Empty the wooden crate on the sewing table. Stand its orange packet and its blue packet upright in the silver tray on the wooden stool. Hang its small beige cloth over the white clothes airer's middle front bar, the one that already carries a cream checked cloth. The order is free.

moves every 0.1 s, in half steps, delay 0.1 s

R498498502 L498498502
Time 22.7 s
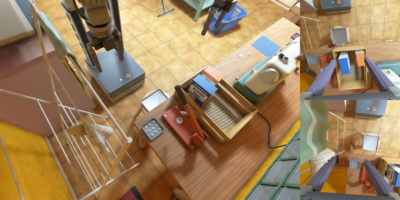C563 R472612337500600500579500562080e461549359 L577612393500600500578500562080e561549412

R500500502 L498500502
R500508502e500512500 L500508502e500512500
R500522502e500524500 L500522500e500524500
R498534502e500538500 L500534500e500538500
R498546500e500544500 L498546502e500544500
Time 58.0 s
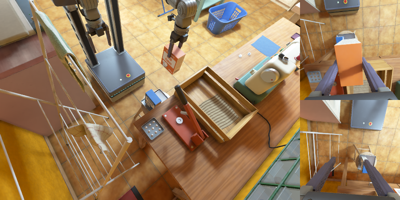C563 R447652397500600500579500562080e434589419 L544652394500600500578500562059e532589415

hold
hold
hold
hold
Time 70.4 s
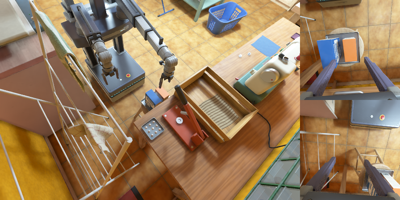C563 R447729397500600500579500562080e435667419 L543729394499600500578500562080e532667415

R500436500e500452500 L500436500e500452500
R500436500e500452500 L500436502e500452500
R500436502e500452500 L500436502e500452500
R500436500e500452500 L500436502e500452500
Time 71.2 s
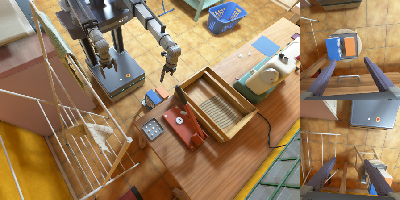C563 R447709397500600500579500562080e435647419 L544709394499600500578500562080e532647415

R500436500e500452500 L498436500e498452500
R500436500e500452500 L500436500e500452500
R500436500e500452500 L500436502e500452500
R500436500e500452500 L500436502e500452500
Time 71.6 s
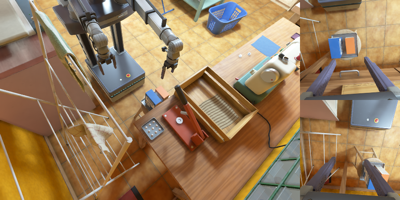C563 R447699397500600500579500562080e435637419 L543699394499600500578500562080e532637415

R500436500e500452500 L500436500e500452500
R500438502e500452500 L500438500e500452500
R500440502e500452500 L500440500e500452500
R500444500e500452500 L500444502e500452500
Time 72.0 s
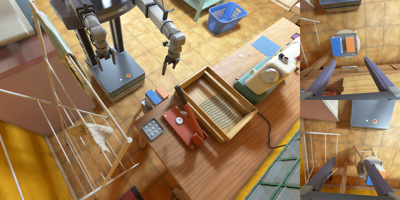C563 R447689397500600500579500562080e435627419 L543689394499600500578500562080e532627415

R500452500e500454500 L500452500e500454500
R500462500e500464500 L500462500e500464500
R498476502e500478500 L500476500e500478500
R498488500e500490500 L500488502e500490500
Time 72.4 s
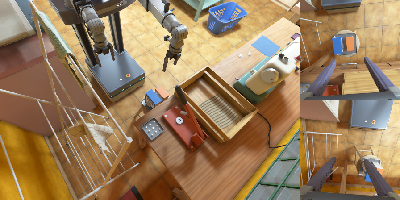C563 R447680397500600500579500562080e435618419 L543680394499600500578500562080e532618415

R500494500
hold
L500498500
hold
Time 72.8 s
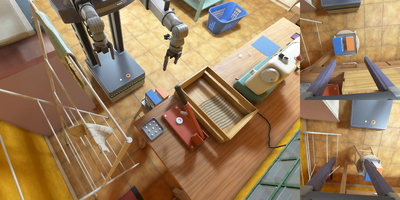C563 R447679397500600500579500562080e435616419 L544679394499600500578500562080e532616415

hold
L516498489498500498491
L538498475493502495500
L566498458488504492500
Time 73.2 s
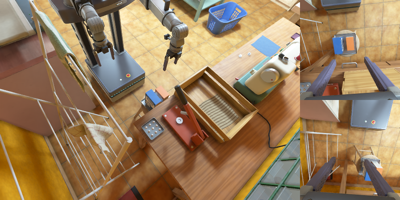C563 R447679397500600500579500562080e435616419 L544679393500600500578500562080e532616415

L582496447486504490500
L593496441486504490491
L595494439484506489500
L593492439484506489491
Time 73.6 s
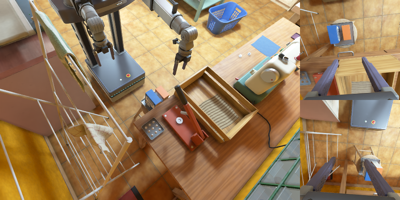C563 R447679397500600500579500562080e435616419 L559679383505599491580501560063e543616410

L591490439484504489500
L593490439484504489496
L593488439484506489500
L591486439484506489500
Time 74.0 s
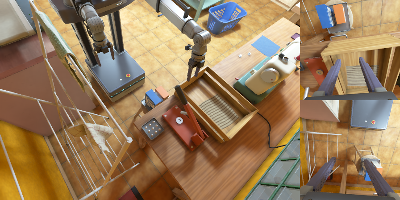C563 R447679397500600500579500562080e435616419 L578677371512597480582501557051e556616404

L590486437484504489500
L591484439484504489500
L589482440484504489500
L582482445486506488500
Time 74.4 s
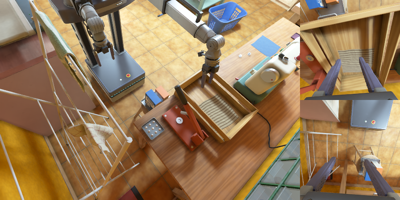C563 R447679397500600500579500562080e435616419 L596675358518594470584501554051e570616397

L571484453488504490500
L549486467491502494500
L529490481493502495500
L513492492
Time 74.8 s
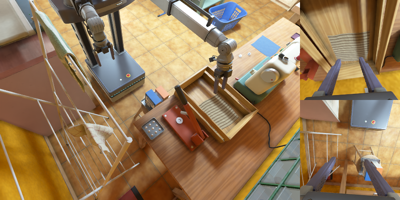C563 R447679397500600500579500562080e435616419 L611672349523589462586500551051e581616392

hold
hold
hold
hold
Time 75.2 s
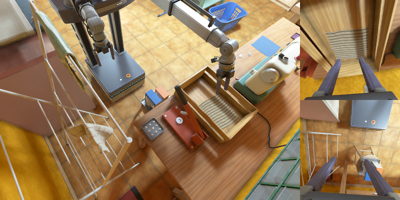C563 R447679397500600500579500562080e435616419 L612672347524589460586500551051e582616392

R498500502 L500498500
R498506502e500508500 L500506500e500508500
R500518500e500520500 L500518500e500520500
R500534500e500534500 L498532502e500534500
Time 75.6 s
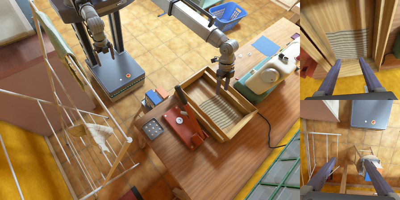C563 R447679397500600500579500562080e434617419 L613672347524589460586500551051e582617392

R500548500e500544500 L500546502e502544498
R498560502e500548500 L500558502e505548493
R500562502e500548500 L500560500e506548491
R500558500e500548500 L498556500e501548496
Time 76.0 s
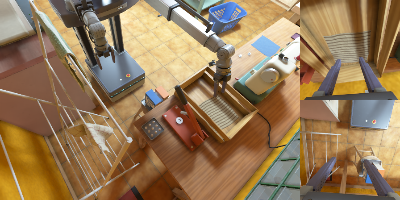C563 R447688397500600500579500562080e435625419 L613681347523589461586500551051e582625391

R500558500e500548500 L498554500e500548500
R498560500e500548500 L498554502e500548500
R498558502e500548500 L500554500e502548500
R498558502e500548500 L500554500e502548500
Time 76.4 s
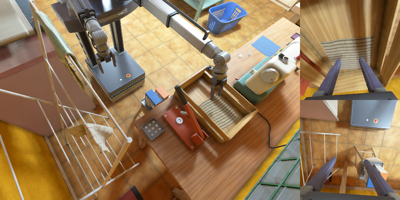C563 R447698397500600500579500562080e435635419 L612691347523589462586500551051e582635391

R500558500e500548500 L500554500e502548500
R500556500e500548500 L498550502e500548502
R500548500e500548500 L498542502e497548507
R500534502e500536500 L500528502e497536507
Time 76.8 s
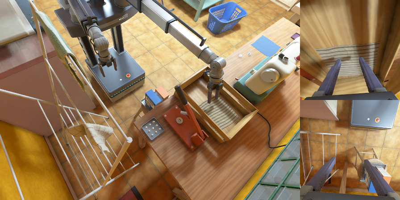C563 R447708397500600500579500562080e435645419 L612701347523589461586500551051e582645391

hold
L500498500
R498496500
hold
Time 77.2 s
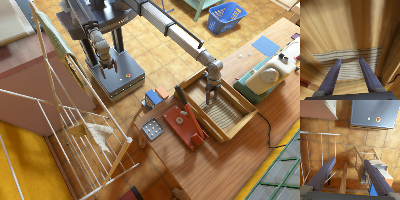C563 R447712397500600500579500562080e435649419 L613705347524589460586500551051e582649392

hold
hold
hold
R500500502
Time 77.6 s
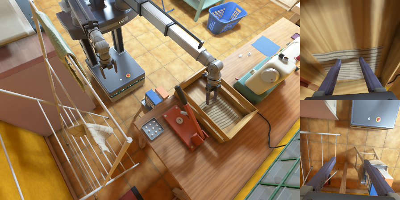C563 R447712397500600500579500562080e434649419 L612705347524589460586500551051e582649392

R500502502 L500500502
R500504500 L500504502
R498506500 L500506502
R498506500 L498506500
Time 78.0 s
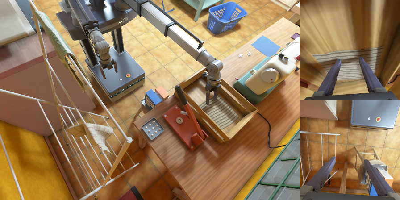C563 R447712397500600500579500562080e435650419 L613705347524589460586500551051e582650392

R500508502 L498506500
R500508500 L498506500
R500508500 L500508500
R498508500 L500508500
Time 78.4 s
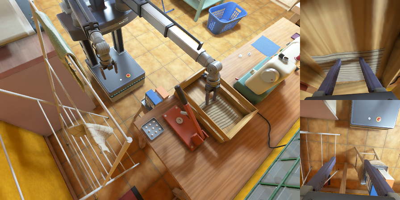C563 R447714397500600500579500562080e435652419 L612707347524589460586500551051e582652392

R500498500e500498500 L500498500e500498500
hold
hold
hold
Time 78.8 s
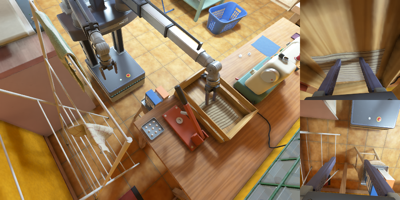C563 R447715397500600500579500562080e435652419 L612707347524588460586500551051e582652392

hold
L500498500500500500490
L500500500502500500490
L500500500502500500490
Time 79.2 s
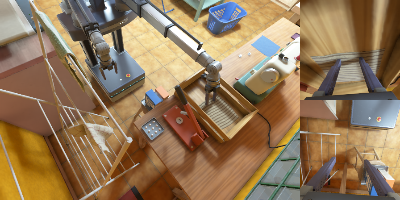C563 R447715397500600500579500562080e435652419 L612707347524588460586500551051e582652392

hold
L500500502500500500490
L500500502500500500490
L502500502500500500490
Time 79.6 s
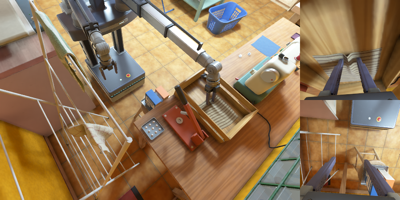C563 R447715397500600500579500562080e435652419 L612707347524589460586500551035e582652391

L502500500500500500490
L500500500500500500490
L500500500500500500490
L500500500500500500492
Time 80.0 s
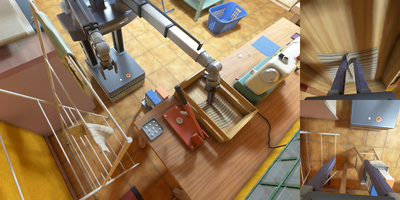C563 R447715397500600500579500562080e435652419 L612707347524589460586500551016e582652392

L500500500500500500494
hold
hold
R500496500 L502496502
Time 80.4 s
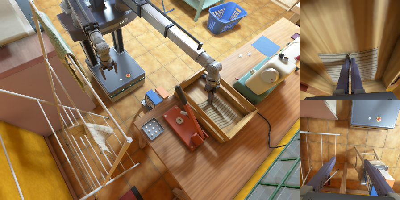C563 R447715397500600500579500562080e435652419 L612707347524589460586500551004e582652392

R500488500e500490500 L502490502e502490500
R500478500e500480500 L502478502500500500495e502480498
R500466502e500468500 L500466500e500468498
R498456502e500460500 L498454500e498460500
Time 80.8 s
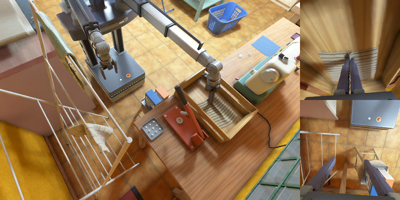C563 R447713397500600500579500562080e435650419 L613706347524589460586500551002e582650392

R498446502e500454500 L498446500e498454502
R498436500e500450500 L498436502e495450507
R500438500e500452500 L500438502e497452505
R500438500e500452500 L500440502e499452504
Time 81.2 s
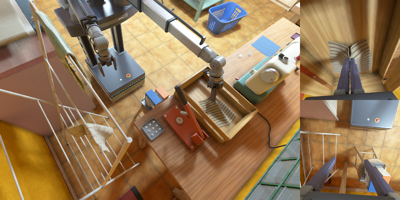C563 R447704397500600500579500562080e434641419 L612697347524588460586500551002e582641392

R500436502e500452500 L500438500e498452500
R500436502e500452500 L500440500e498452500
R500438500e500452500 L498442500e500452500
R500438500e500452500 L500442500e500452498
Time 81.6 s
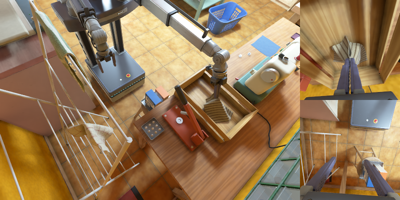C563 R447694397500600500579500562080e435631419 L612686347524588459586500551002e581631393

R498436500e500452500 L498440502e498452502
R498436502e500452500 L500440502e498452502
R498436502e500452500 L500440502e500452500
R500436500e500452500 L500440500e500452500
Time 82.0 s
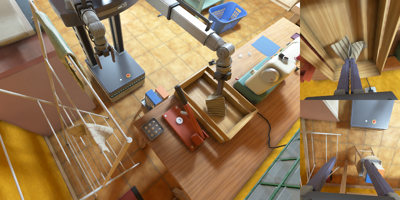C563 R447684397500600500579500562080e434621419 L612676347524588459586500551002e581621393

R500436500e500452500 L498440500e498452500
R500436500e500452500 L498440500e498452500
R498436502e500452500 L498440500e500452500
R500438502e500452500 L500442502e500452500
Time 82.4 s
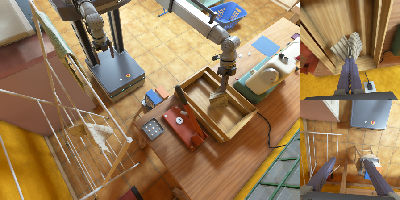C563 R447674397500600500579500562080e435611419 L612666347524588459586500551002e581611393

R500438502e500452500 L500442502e500452500
R500442500e500452500 L500446502e502452498
R498450500e500452500 L500454500e505452493
R498464500e500466500 L500466500e503466493
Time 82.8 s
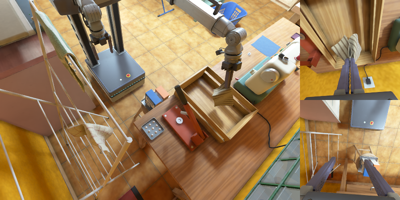C563 R447664397500600500579500562080e435601419 L612656347524588459586500551002e582601392

R498480502e500482500 L498482500e501482496
hold
R500498500
hold
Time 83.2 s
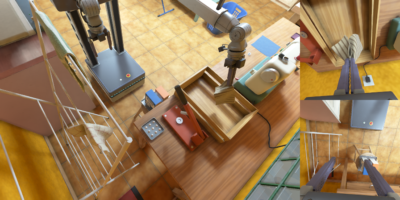C563 R447659397500600500579500562080e434596419 L612652347523589460586500551002e582596392

L500498502500500500500
hold
hold
hold
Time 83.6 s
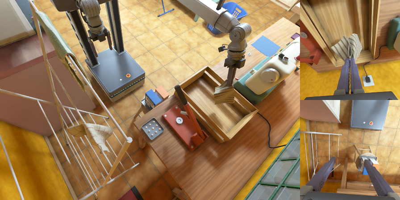C563 R447659397500600500579500562080e435596419 L612652347523589461586500551002e582596392

hold
hold
hold
hold
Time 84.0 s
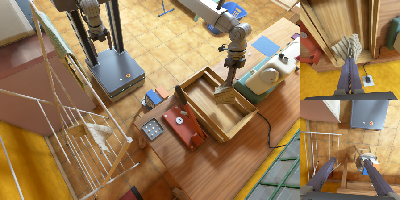C563 R447659397500600500579500562080e435596419 L612652347523589461586500551002e582596392

hold
hold
hold
hold
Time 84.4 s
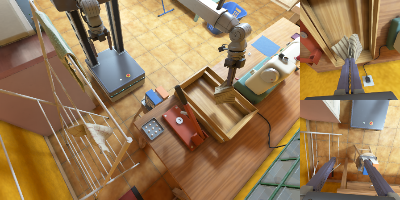C563 R447659397500600500579500562080e435596419 L613652347523589461586500551002e582596392

L487498504497494505500
L473496509494490511500
L456496514487482519500
L446494516484478525500
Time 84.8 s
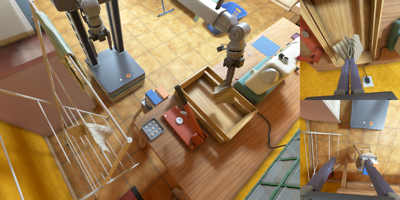C563 R447659397500600500579500562080e435596419 L610652348522589460584503554002e581596393

L440492517483476527500
L442490514483476527500
L442488514483476527500
L444486514483476529500
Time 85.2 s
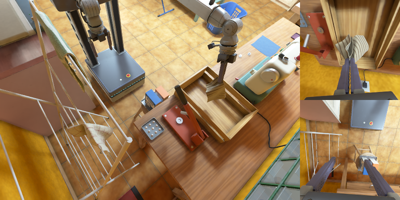C563 R447659397500600500579500562080e435596419 L599651351514587453572524565002e575596400

L444484514483474529500
L445484512485474529500
L443486510487478531500
L439486509489480532500
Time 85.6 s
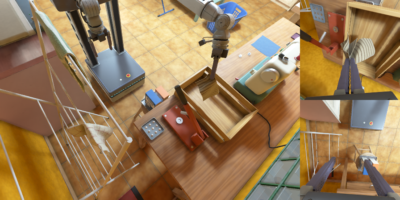C563 R447659397500600500579500562080e435596419 L588649353506583445553544572002e569596407

L436486507492480534500
L434486506492480536500
L436484505492482536500
L436480503492482536500
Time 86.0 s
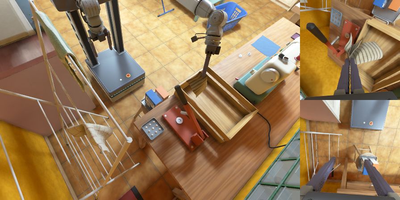C563 R447659397500600500579500562080e435596419 L576647355495580440531559575002e563596412

L438478503492482536500
L439476501492482536500
L443474502492482536500
L445472502492480536500
